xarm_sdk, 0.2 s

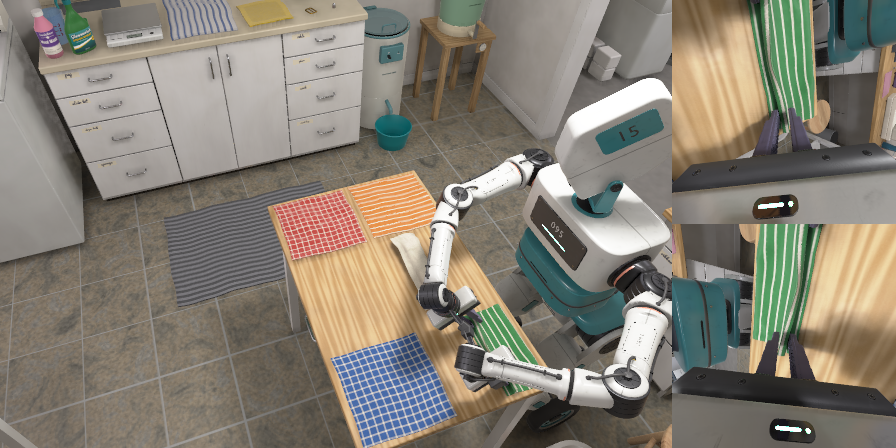R 376 59 828, -62 0 -79, 79 0 -62, 18. L 377 237 828, -61 0 -79, -79 0 61, 18. Base. Camera 1000 630 2077, -23 -62 -75, -94 34 1
right.set_servo_cartesian([376.1, 59.0, 828.1, -142.0, -0.1, 89.7])
right.set_gripper_position(120)
left.set_servo_cartesian([377.0, 237.3, 827.9, 142.1, 0.0, -90.0])
left.set_gripper_position(120)
base.move(0.0, 0.0, 0.0)

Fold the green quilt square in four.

right.set_servo_cartesian([387.8, 59.2, 826.1, -142.0, -0.1, 89.7])
left.set_servo_cartesian([388.7, 237.5, 826.9, 142.1, 0.0, -90.0])
base.move(-0.2, 0.0, 0.0)
